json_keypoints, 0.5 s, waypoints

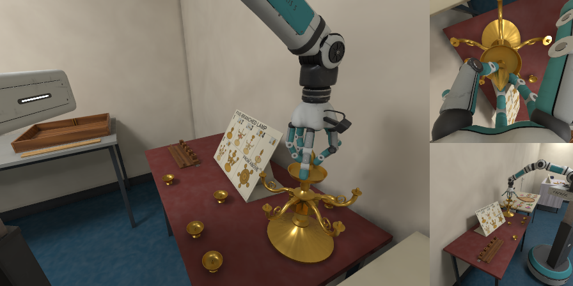R 659 354 281, 0 0 -100, -80 60 0, 25, tips 0 -22 147, 112 -36 129, 12 16 147, -12 16 147, -110 -36 132. Base. Camera 501 -153 544, -15 91 -40, 99 14 -7
{"arm": {"points": [658.9, 353.9, 400.9, 677.1, 340.2, 280.9, 641.0, 367.6, 280.9], "thumb": [0.0, -22.1, 146.6], "index": [112.4, -36.1, 129.4], "middle": [11.6, 15.5, 147.3], "ring": [-12.3, 16.3, 146.8], "little": [-110.3, -35.6, 131.6]}, "base": [0.0, 0.0, 0.000]}

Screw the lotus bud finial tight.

{"arm": {"points": [658.9, 352.8, 400.6, 664.4, 340.0, 280.5, 654.6, 366.3, 280.6], "thumb": [0.0, 5.9, 128.6], "index": [101.0, -33.0, 138.9], "middle": [-2.4, -3.4, 131.2], "ring": [1.7, -1.7, 131.8], "little": [-100.6, -32.9, 139.2]}, "base": [-0.1, -0.3, 0.000]}
